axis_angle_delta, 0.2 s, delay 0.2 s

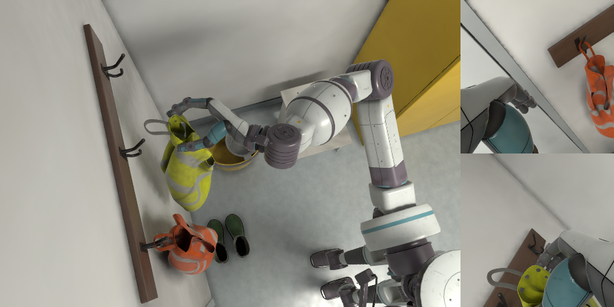R 628 -562 1771, 98 1 -18, 1 -100 0, 65, tips 22 15 153, 29 102 154, 5 99 154. L 504 -70 1820, 0 0 -100, -100 0 0, 119, tips 21 14 152, 30 -130 154, 6 -130 154. Camera 581 -221 2662, -6 -27 -96, -96 28 -2

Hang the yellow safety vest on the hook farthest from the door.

right position: -0.4 -10.1 -0.1; rotation: 0.67 0.10 -0.74 0.1; gripper: 5.0; thumb: 0.3 3.7 -0.8; index: 0.0 -2.5 -0.4; middle: 0.1 -1.4 -0.3
left position: 0.0 -0.1 0.0; rotation: 0.81 -0.58 -0.09 0.1
